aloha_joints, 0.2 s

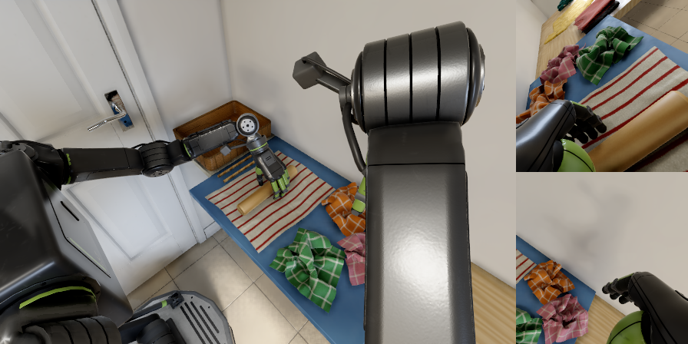R joints 120 62 -79 96 -93 95 -147, 477 -337 386, 0 0 -100, 100 0 0, 96, tips 15 -12 123, 21 106 124, 4 106 125, -13 107 122, -28 104 102. L joints 57 3 -36 58 64 -87 -58, 557 -10 30, 0 1 -100, 1 100 1, 60, tips 15 -9 125, 21 -84 125, 4 -84 125, -12 -85 122, -28 -87 109. Torso joints 365. Base. Camera 192 -406 669, 44 54 -72, 74 -67 -4
[0.997, 0.054, -0.630, 1.005, 1.124, -1.510, -1.017, 0.63, 0.015, -0.009, 0.125, 0.021, -0.084, 0.125, 0.004, -0.084, 0.125, -0.012, -0.085, 0.122, -0.028, -0.087, 0.109, 2.093, 1.089, -1.378, 1.669, -1.620, 1.659, -2.569, 1.00, 0.015, -0.012, 0.123, 0.021, 0.106, 0.124, 0.004, 0.106, 0.125, -0.013, 0.107, 0.122, -0.028, 0.104, 0.102, 0.365, 0.000, 0.000, 0.000]

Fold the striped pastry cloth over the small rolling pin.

[1.027, 0.055, -0.620, 1.031, 1.132, -1.549, -0.979, 0.63, 0.015, -0.008, 0.125, 0.021, -0.085, 0.125, 0.004, -0.085, 0.125, -0.012, -0.086, 0.122, -0.028, -0.087, 0.109, 2.093, 1.090, -1.378, 1.669, -1.620, 1.659, -2.569, 1.00, 0.015, -0.012, 0.123, 0.021, 0.106, 0.124, 0.004, 0.106, 0.125, -0.013, 0.107, 0.122, -0.028, 0.104, 0.102, 0.365, 0.000, 0.000, 0.000]
